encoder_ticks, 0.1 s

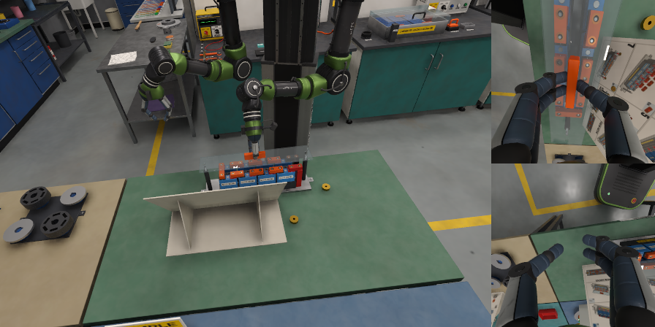R joints 34 -12 130 -23 -85 -147, 338 -445 265, 1 0 -100, -31 95 0, 29, tips 0 -23 145, 12 22 146, -12 22 146. L joints -50 -1 105 -38 -89 -113, 388 -41 180, 1 0 -100, 93 36 0, 8, tips 0 11 144, 12 -14 146, -12 -14 146. Torso joints 813. Base. Camera 1120 190 859, -68 -25 -69, -28 96 -7
2433,1917,3527,1783,1078,380,29,0,-23,145,12,22,146,-12,22,146,1477,2037,3239,1618,1038,766,8,0,11,144,12,-14,146,-12,-14,146,813,0,0,2048

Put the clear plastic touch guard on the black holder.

2433,1916,3527,1783,1078,380,29,0,-23,145,12,22,146,-12,22,146,1483,2039,3236,1627,1039,762,0,0,-13,131,12,8,135,-12,9,135,813,0,0,2048
